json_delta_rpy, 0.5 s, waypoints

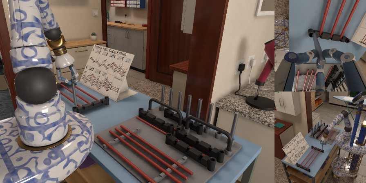R 320 333 990, 25 -5 -97, 94 -25 25, 10, tips 0 -13 144, 11 7 144, -11 6 144. Base. Camera -108 -603 1366, 62 67 -40, 74 -67 2

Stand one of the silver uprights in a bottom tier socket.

{"arm": {"position": {"x": -4.8, "y": -3.3, "z": -8.3}, "rotation": {"roll": -0.2, "pitch": 1.9, "yaw": 0.0}, "grip": 0.08, "thumb": {"thumb_x": 0.0, "thumb_y": 18.5, "thumb_z": -10.7}, "index": {"index_x": -27.9, "index_y": -13.3, "index_z": -22.0}, "middle": {"middle_x": 27.8, "middle_y": -12.2, "middle_z": -21.9}}, "base": {"forward": 0.1, "left": -0.1, "turn_left": -0.1}}
